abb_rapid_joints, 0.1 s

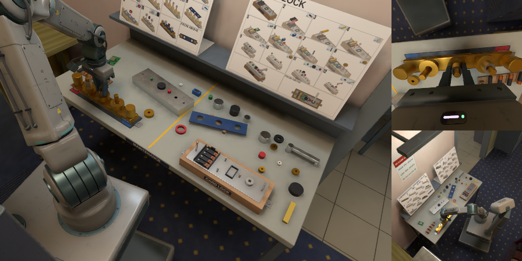R joints -63 28 -44 115 26 47 18, 452 207 74, 0 0 -100, 24 97 0, 25. Torso joints 487. Base. Camera -171 -319 745, 65 15 -75, 34 -94 11
MoveAbsJ [-63.0,27.8,-43.7,114.9,26.3,47.3,18.0], vmax, fine, tool0;
g_MoveTo 24.5;
Set_torso [486.6];
Set_base [0.0,0.0,0.0];

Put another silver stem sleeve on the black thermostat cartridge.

MoveAbsJ [-62.9,27.8,-43.6,115.1,26.3,47.1,17.9], vmax, fine, tool0;
g_MoveTo 43.5;
